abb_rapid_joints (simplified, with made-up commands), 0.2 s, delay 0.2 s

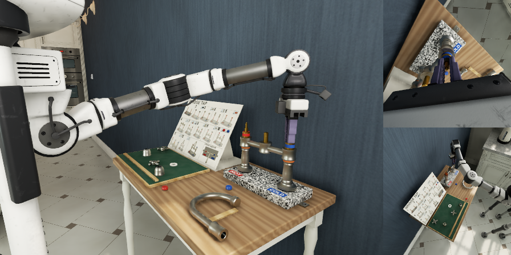R joints 15 103 85 55 81 101 168, 712 -446 194, -1 0 -100, -87 -50 0, 12. Torso joints 536. Base. Camera -14 -577 372, 81 55 -20, 56 -83 -1
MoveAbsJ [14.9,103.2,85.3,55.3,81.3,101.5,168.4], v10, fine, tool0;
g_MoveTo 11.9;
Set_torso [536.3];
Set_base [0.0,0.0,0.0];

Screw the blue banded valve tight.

MoveAbsJ [14.9,103.2,85.2,55.1,81.4,101.1,168.5], v20, fine, tool0;
g_MoveTo 37.3;
